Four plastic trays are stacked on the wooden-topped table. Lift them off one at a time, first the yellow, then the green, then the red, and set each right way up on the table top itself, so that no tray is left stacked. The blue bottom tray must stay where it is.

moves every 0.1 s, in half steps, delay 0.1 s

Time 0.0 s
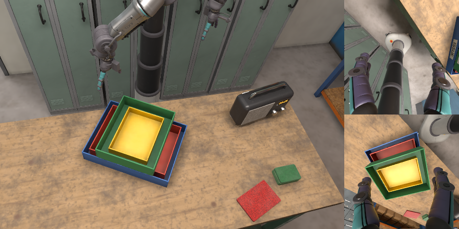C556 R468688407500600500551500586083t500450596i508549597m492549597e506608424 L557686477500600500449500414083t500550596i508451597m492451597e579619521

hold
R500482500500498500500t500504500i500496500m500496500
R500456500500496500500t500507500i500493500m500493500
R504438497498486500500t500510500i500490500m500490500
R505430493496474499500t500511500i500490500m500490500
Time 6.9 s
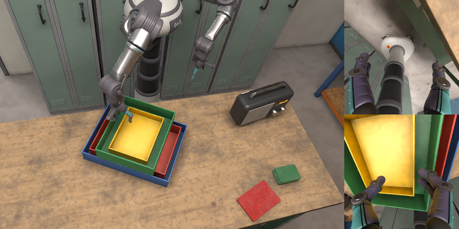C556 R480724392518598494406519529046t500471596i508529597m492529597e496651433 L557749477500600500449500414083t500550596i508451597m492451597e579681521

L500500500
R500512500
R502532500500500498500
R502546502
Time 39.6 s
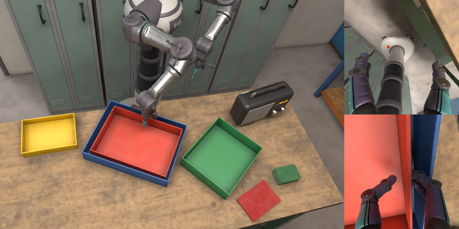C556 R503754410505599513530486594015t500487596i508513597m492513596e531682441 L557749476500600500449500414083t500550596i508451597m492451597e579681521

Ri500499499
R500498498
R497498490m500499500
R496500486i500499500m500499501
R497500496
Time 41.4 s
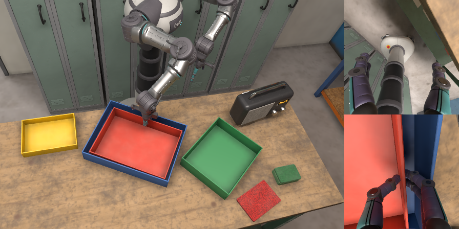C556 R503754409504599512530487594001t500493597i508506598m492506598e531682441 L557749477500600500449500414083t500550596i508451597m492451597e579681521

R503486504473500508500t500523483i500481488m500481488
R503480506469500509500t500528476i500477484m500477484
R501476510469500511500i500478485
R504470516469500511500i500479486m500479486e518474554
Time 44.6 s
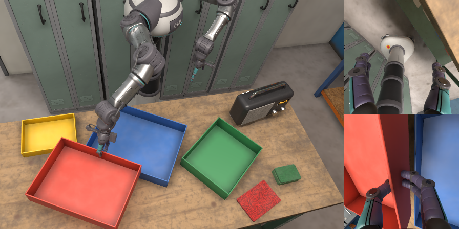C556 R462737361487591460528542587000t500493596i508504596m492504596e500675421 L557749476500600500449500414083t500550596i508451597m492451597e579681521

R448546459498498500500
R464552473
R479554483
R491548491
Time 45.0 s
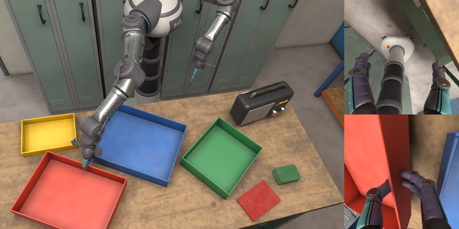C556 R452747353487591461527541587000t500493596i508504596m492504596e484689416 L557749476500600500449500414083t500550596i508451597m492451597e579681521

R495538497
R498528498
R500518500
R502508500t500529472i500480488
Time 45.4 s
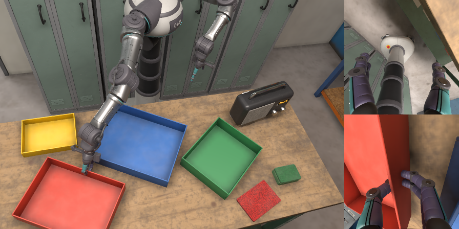C556 R451755352487591460527542587000t500493596i508504596m492504596e479698416 L557749476500600500449500414083t500550596i508451597m492451597e579681521

hold
hold
R500504498500500500500t500524481i500485492m500485492
Rt500510495i500495498m500495498
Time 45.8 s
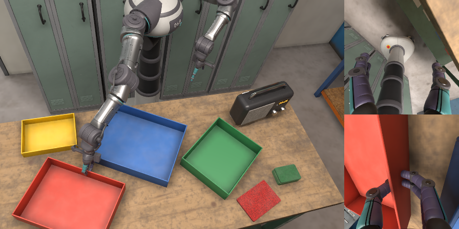C556 R451756352487591460527542587000t500493596i508504596m492504596e479698416 L557749477500600500449500414083t500550596i508451597m492451597e579681521

Rt500499500i500501500m500501500
hold
Ri500501500m500501500
R502502500t500500499i500502501m500501501
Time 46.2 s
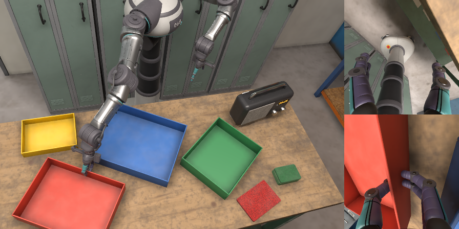C556 R451756352487591460527542587003t500491596i508505595m492505595e479699417 L557749477500600500449500414083t500550596i508451597m492451597e579681521

Rt500498500i500503501m500503501
Rt500493500i500509501m500509501
Rt500489500i500512501m500514501
Rt500489500i500513500m500514500
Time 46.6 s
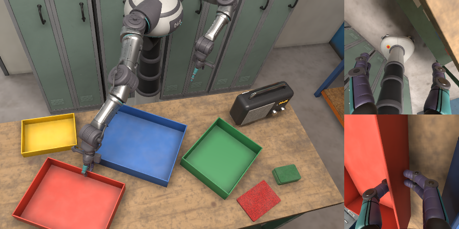C556 R451756352487591460527542587011t500487596i508510596m492510596e479699417 L557749476500600500449500414083t500550596i508451597m492451597e579681521

Rt500489500i500513500m500513500
hold
Ri500506500
hold
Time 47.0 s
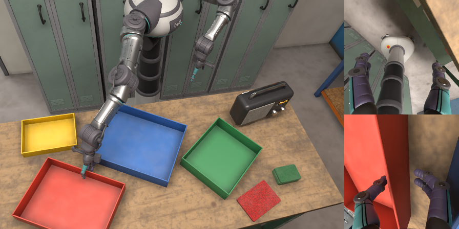C556 R451756352487591460527542587037t500475596i508523597m492524597e479699416 L557749476500600500449500414083t500550596i508451597m492451597e579681521

R500496500
R500484500
R500470502
R501448504
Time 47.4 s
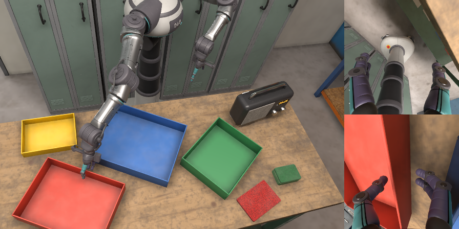C556 R451754352487591460527542587039t500474596i508525597m492525597e479698416 L557749476500600500449500414083t500550596i508451597m492451597e579681521

R501428508
R504416516
R505412523
R505420523
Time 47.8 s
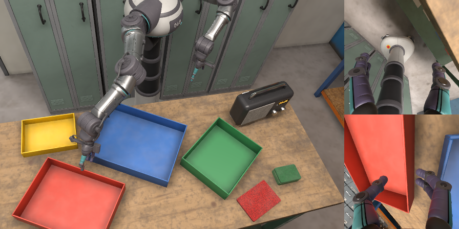C556 R452738354487591460527542587039t500474596i508525597m492525597e485686416 L557749477500600500449500414083t500550596i508451597m492451597e579681521

R505438521
R504466514e511470508
Re501486504
hold
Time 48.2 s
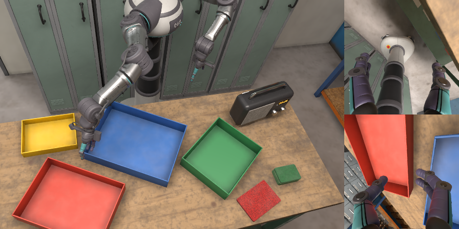C556 R453727358487591460527542587039t500474596i508525597m492525597e490676418 L557749477500600500449500414083t500550596i508451597m492451597e579681521

hold
hold
hold
hold
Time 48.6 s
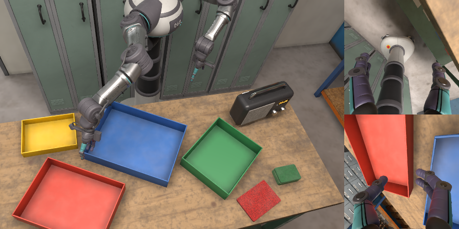C556 R453727358487591460527542587039t500474596i508525597m492525597e490675419 L557749477500600500449500414083t500550596i508451597m492451597e579681521

hold
hold
hold
hold
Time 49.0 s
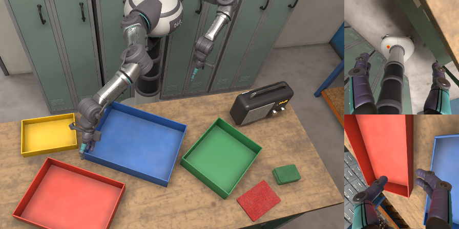C556 R453728358487591460527542587039t500474596i508525597m492525597e490675418 L557749477500600500449500414083t500550596i508451597m492451597e579681521

done
